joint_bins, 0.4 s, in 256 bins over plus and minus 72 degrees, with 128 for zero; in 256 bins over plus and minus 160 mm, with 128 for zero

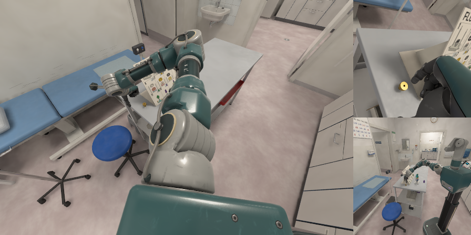R joints 48 93 -68 114 48 -84 115, 380 -517 1008, 1 0 -100, 10 -100 0, 41, tips 15 8 124, 15 85 126, 6 43 74, -10 40 66, -21 39 59. Torso joints 804. Base. Head -83 55. Camera 60 -78 1514, 7 -56 -82, -99 -12 0

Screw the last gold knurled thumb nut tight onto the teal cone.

128 114 131 101 142 106 160 108 128 128 128 128 128 128 128 128 128 128 128 128 128 128 128 128 128 128 128 128 128
